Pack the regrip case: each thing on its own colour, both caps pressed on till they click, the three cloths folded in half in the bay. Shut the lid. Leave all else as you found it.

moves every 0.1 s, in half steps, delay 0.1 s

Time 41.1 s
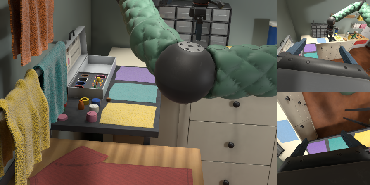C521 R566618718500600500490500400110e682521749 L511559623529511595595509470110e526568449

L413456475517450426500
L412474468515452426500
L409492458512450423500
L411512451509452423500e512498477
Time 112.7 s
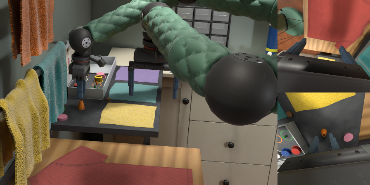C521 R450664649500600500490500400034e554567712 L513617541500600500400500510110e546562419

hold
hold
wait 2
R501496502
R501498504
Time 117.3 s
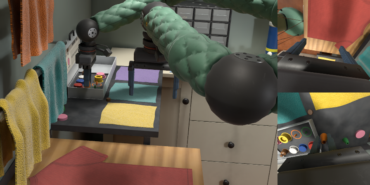C521 R455658670500600500491500400023e565564724 L513617541500600500400500510110e546562419

R526500592e527508527
R525498588
R519498562
R513498541
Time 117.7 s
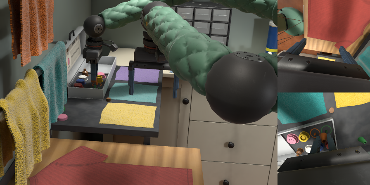C521 R459658687500600500491500400023e572564730 L513617541500600500400500510110e546562419

R510500528
R509500526
R507506518
R504510505
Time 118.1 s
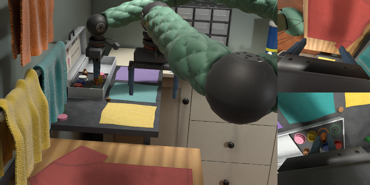C521 R461659693500600500491500400023e576566734 L513617541500600500400500510110e546562419

R503508497
hold
R502496499
hold
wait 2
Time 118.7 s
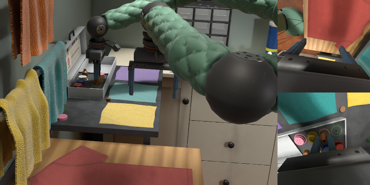C521 R461661693500600500491500400023e576567734 L513617541500600500400500510110e546562419

R502496496
hold
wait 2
R502494496
R502496496
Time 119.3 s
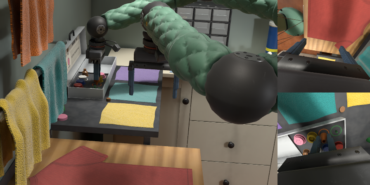C521 R461661693500600500491500400023e576567734 L513617541500600500400500510110e546562419

R502500496
R503506497
R503510497
R502510499
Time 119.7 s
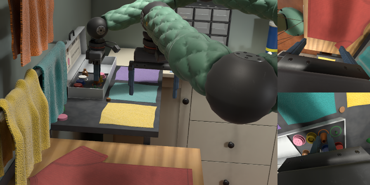C521 R461663693500600500491500400023e575568734 L513617541500600500400500510110e546562419

R502510499e479508484
R502508499
hold
R502496496500500500507
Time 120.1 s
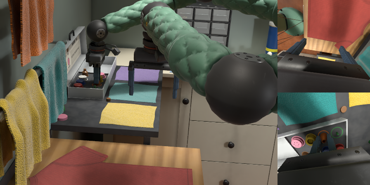C521 R461665693500600500491500400023e575568733 L513617541500600500400500510110e546563419

hold
hold
hold
hold
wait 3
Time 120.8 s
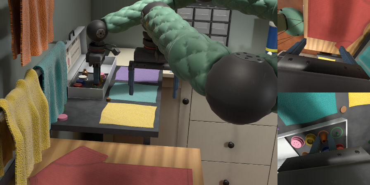C521 R461665693500600500491500400029e575568733 L513617541500600500400500510110e546563419

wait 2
R502478499
R502460499
R502448499
R502452493500500500505
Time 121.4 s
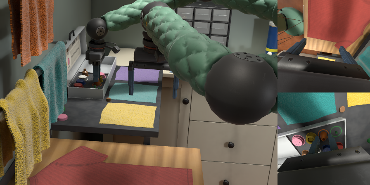C521 R460660693500600500491500400030e576566734 L513617541500600500400500510110e546563419

R492466468501500504500e475488479
R478482438501500507500
R463494417502500509500
R454502409502500512500
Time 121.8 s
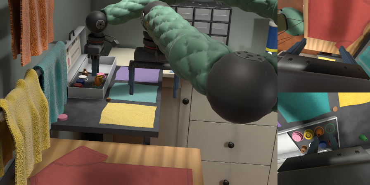C521 R458655686497600500491500400035e574563732 L513617541500600500400500510110e546562419

R450504407502500512500e432512439
R451504408502500512500e431510435
R451502408502500512500e436510434
R451504411500500513500e437512432
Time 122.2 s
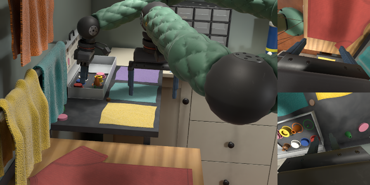C521 R448656668490599501490500400035e563564722 L513617541500600500400500510110e546563419

R454512424500500510500
R461520439502500509500
R462524443501500507500
R464524449499500508500
